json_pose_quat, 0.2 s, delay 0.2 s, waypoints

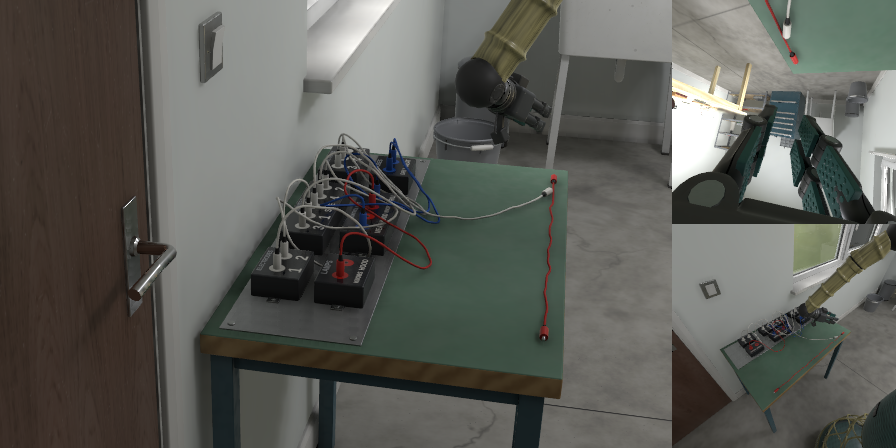R 573 -398 180, -51 -72 -46, 78 -62 9, 28. Camera 845 1581 802, 5 -91 -40, -100 -6 2
{"arm": {"position": [0.573, -0.398, 0.180], "rotation": [0.262, 0.778, 0.352, -0.449], "gripper": 0.028}}

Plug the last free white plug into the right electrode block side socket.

{"arm": {"position": [0.531, -0.417, 0.112], "rotation": [0.280, 0.720, 0.385, -0.505]}}
